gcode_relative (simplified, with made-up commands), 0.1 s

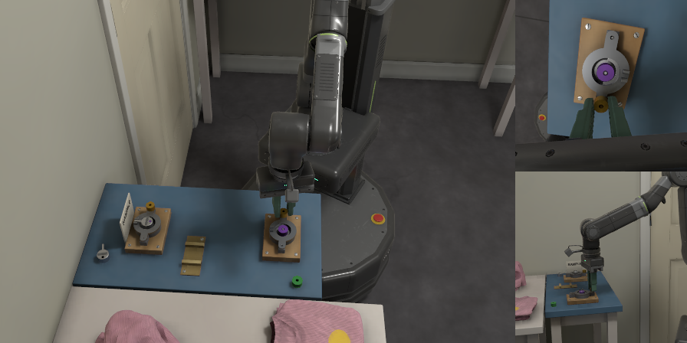R 481 136 831, 0 0 -100, 68 -74 0, 17. Base. Camera 1190 514 1792, -58 -37 -72, -53 85 0

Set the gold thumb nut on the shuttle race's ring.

G91 G1 X0.6 Y0.5 Z0.0 A0.0 B0.0 C0.0 S32.4
